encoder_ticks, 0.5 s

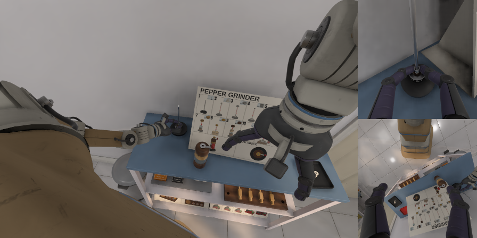R joints 122 -14 -90 87 -84 31 103, 283 29 406, 0 0 -100, 0 100 0, 126, tips 0 -74 146, 0 74 147. L joints 7 42 -46 69 17 0 143, 477 411 50, 89 -8 -45, -9 -100 0, 9, tips 0 12 146, 0 -14 147. Torso joints 626. Base. Head 41 49. Camera 74 54 712, 49 43 -76, 66 -75 0
3441,1886,1030,3038,1098,2406,3222,126,0,-74,146,0,74,147,2122,2527,1526,2827,2247,2046,3671,9,0,12,146,0,-14,147,626,0,0,2048,2516,2606

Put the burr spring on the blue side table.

3441,1886,1030,3038,1098,2406,3223,126,0,-74,146,0,74,147,2119,2565,1513,2889,2253,2007,3689,0,0,2,142,0,2,140,627,0,0,2048,2516,2606
